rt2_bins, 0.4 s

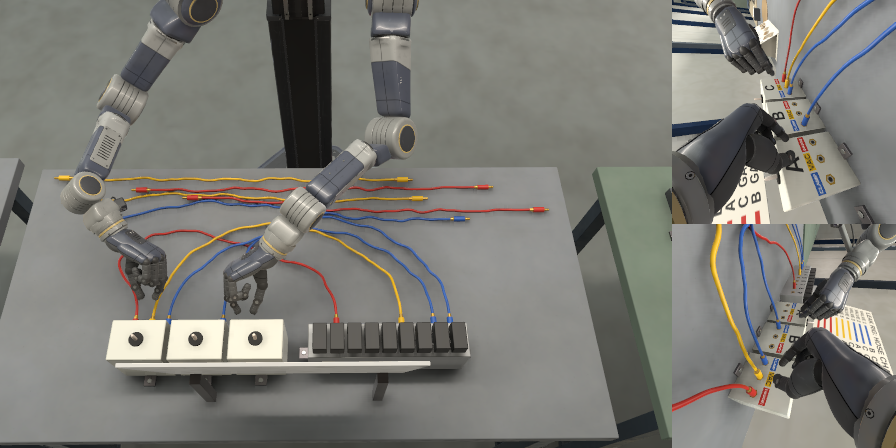R 645 -297 105, 78 -1 -63, 5 100 5, 6, tips 15 32 124, 15 61 125, 6 43 74, -10 40 66, -22 39 59. L 679 -95 114, 73 -3 -68, 0 100 -4, 7, tips 15 -31 124, 15 -63 126, 6 -44 74, -9 -40 66, -21 -39 59. Base. Camera 1076 81 1202, -47 1 -88, 1 100 0

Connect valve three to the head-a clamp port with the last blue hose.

0 121 124 128 128 128 123 240 128 128 128 128 128 128 128 128 128 128 128 128 128 128 128 123 137 127 128 128 128 239 128 127 128 129 129 128 128 128 128 128 128 128 128 128 128 128 128 128
